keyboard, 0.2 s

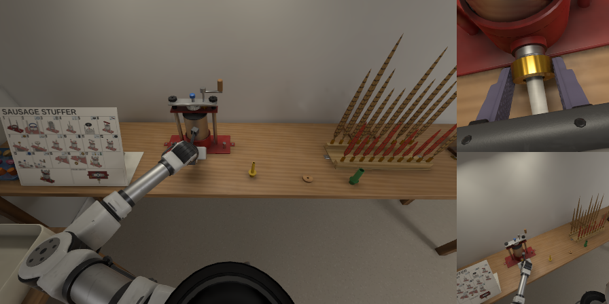R -142 576 575, 0 70 72, 100 0 -1, 43. Base. Camera 615, 0 70 71, 100 0 0

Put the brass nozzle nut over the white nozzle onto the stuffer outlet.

> d3 s1 j12 x10
